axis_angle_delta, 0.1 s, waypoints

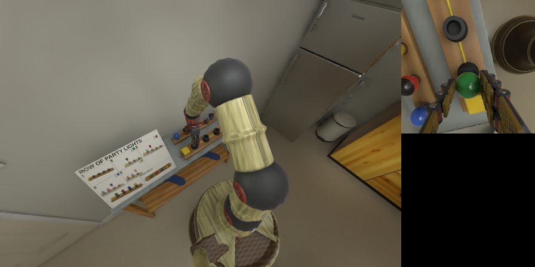R 505 -25 110, 0 0 -100, -100 5 0, 42. Camera 41 160 923, 50 -25 -83, -44 -90 0

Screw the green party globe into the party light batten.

position: 0.0 0.0 -0.1; rotation: 0.00 0.00 -1.00 16.3; gripper: 3.9
